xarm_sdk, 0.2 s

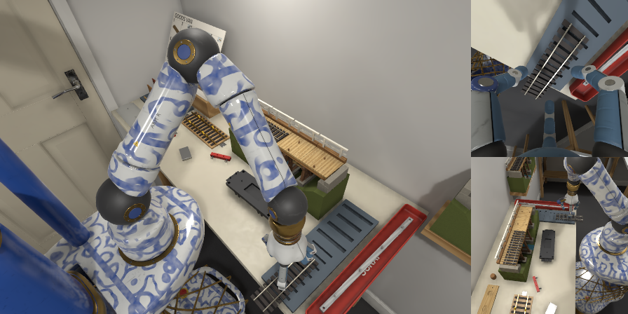R 235 -314 93, -1 -4 -100, -12 -99 4, 76, tips 0 -46 146, 40 23 147, -40 23 146. Base. Camera -23 -452 778, 49 51 -71, 64 -76 -10
arm.set_servo_cartesian([235.2, -313.5, 93.0, 177.8, 0.1, -7.0])
arm.set_gripper_position(453)
arm.move_thumb(0.0, -45.7, 146.3)
arm.move_index(39.6, 23.1, 146.5)
arm.move_middle(-39.8, 23.1, 146.4)
base.move(0.0, 0.0, 0.0)

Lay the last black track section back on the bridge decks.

arm.set_servo_cartesian([225.1, -322.2, 73.5, 177.3, 0.0, -9.5])
arm.set_gripper_position(451)
arm.move_thumb(0.0, -45.4, 146.3)
arm.move_index(39.9, 22.9, 146.5)
arm.move_middle(-39.8, 23.0, 146.4)
base.move(-0.2, -0.1, 0.0)
